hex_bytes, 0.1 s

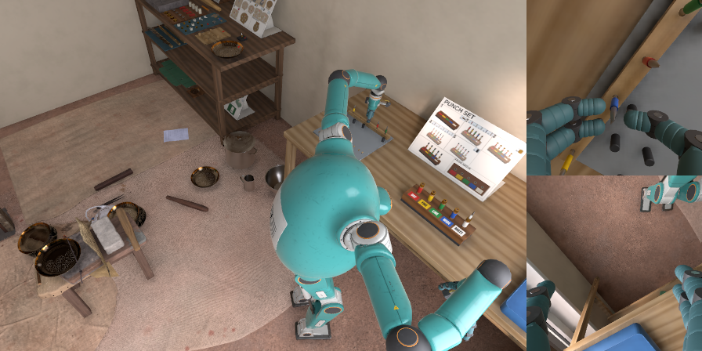R 572 1068 411, 0 100 0, -7 0 100, 126, tips 0 -75 146, 12 74 147, -12 74 147. L 569 1252 1511, 2 100 5, -34 5 -94, 17, tips 0 18 129, 12 -16 131, -12 -16 130. Base. Camera 1306, 0 75 66, 100 0 0

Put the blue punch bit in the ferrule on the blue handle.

800800800800800800000800800800800800800800800800803800829800800800DE1800800800800800800800800800800800800
